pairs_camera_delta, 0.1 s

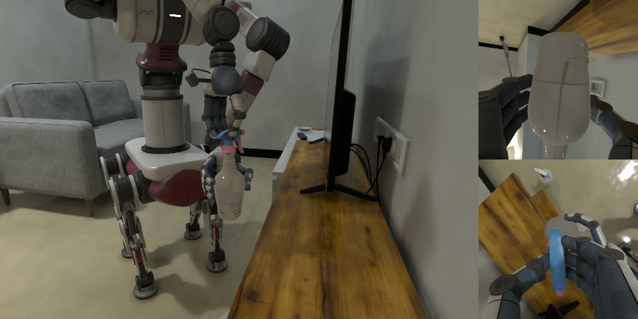R -29 -62 672, 5 99 11, -71 -4 70, 9, tips 0 -15 144, 23 12 146, 0 12 146, -23 12 146. L -26 66 705, 16 56 -81, 99 -5 15, 67, tips 0 44 145, 23 -37 147, 0 -41 147, -23 -39 147. Camera 404, 0 -96 -28

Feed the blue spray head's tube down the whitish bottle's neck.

R: position x=+2 y=+1 z=-2 rotation rx=+0.1 ry=+0.0 rz=+0.0 grip=-9 thumb thumb_x=+0 thumb_y=+20 thumb_z=-10 index index_x=+0 index_y=-12 index_z=-5 middle middle_x=+0 middle_y=-12 middle_z=-5 ring ring_x=+0 ring_y=-12 ring_z=-5 | L: position x=+0 y=-1 z=+0 grip=-14 thumb thumb_x=+0 thumb_y=-21 thumb_z=-3 index index_x=+0 index_y=+12 index_z=-1 middle middle_x=+0 middle_y=+11 middle_z=-1 ring ring_x=+0 ring_y=+11 ring_z=-1
